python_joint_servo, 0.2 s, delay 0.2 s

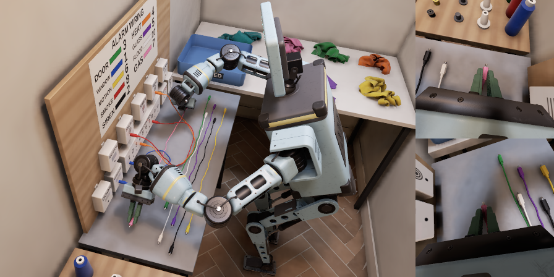R joints 130 10 -118 74 -92 104 -28, 575 -184 861, -2 -64 -77, -100 3 0, 11. L joints 91 50 -53 82 29 -111 99, 583 528 870, 4 65 -76, 100 -6 0, 11. Torso joints 353. Base. Camera 248 1186 1975, 11 -72 -69, -97 -22 9
right.servo_j([2.277, 0.168, -2.053, 1.288, -1.601, 1.808, -0.492])
right.gripper.move(0.011)
left.servo_j([1.593, 0.872, -0.924, 1.431, 0.501, -1.935, 1.733])
left.gripper.move(0.011)
torso.move(0.353)
base.move(0.000, 0.000, 0.000)

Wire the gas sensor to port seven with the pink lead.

right.servo_j([2.376, 0.287, -2.061, 1.490, -1.676, 1.759, -0.632])
right.gripper.move(0.000)
left.servo_j([1.854, 1.012, -1.140, 1.741, 0.755, -2.011, 1.739])
left.gripper.move(0.000)
